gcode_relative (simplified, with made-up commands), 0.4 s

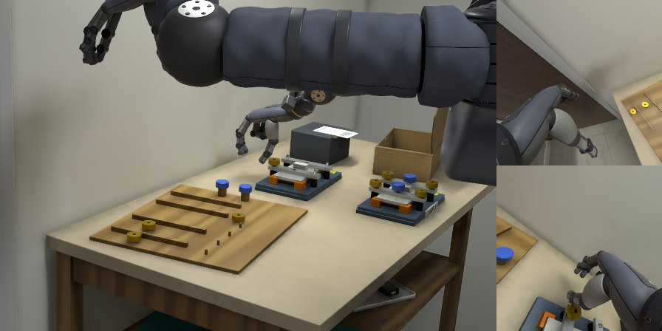R 576 -576 67, 20 -4 -98, 96 -20 21, 37, tips 18 22 125, 24 74 126, 6 74 126, -10 41 66, -21 39 59. L 612 -3 357, 0 0 -100, -100 0 0, 96, tips 15 12 123, 21 -106 124, 4 -106 125, -13 -107 122, -28 -104 102. Base. Camera 73 1142 578, 27 -92 -29, -95 -30 6

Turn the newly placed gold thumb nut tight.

T1 G91 G1 X-28.1 Y-21.4 Z-0.1 A0.0 B0.0 C0.0 S38.0
T1 M100 (thumb) -2.4 -3.3 0.7
M100 (base) 0.1 0.0 0.0
